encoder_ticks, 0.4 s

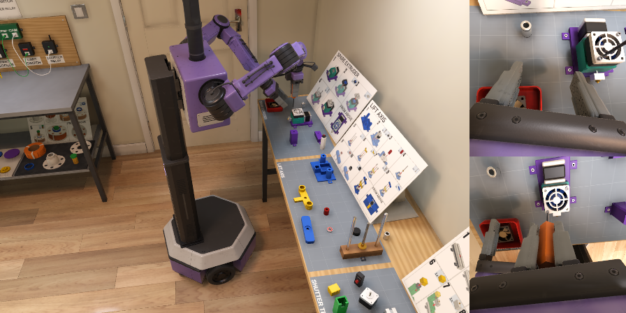R joints 118 -1 54 77 107 78 45, 511 43 161, 0 0 -100, -13 -99 0, 20. L joints 98 52 54 126 13 53 68, 498 126 69, 62 -27 -73, -40 -92 0, 70. Torso joints 755. Base. Camera -204 -1418 1119, 20 74 -64, 95 -30 -5
3386,2037,2664,2921,3262,2936,2563,20,3162,2644,2663,3480,2196,2647,2822,70,755,0,0,2048

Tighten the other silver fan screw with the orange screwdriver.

3360,2052,2698,2919,3207,2963,1806,0,3161,2644,2663,3480,2195,2647,2822,70,755,0,0,2048
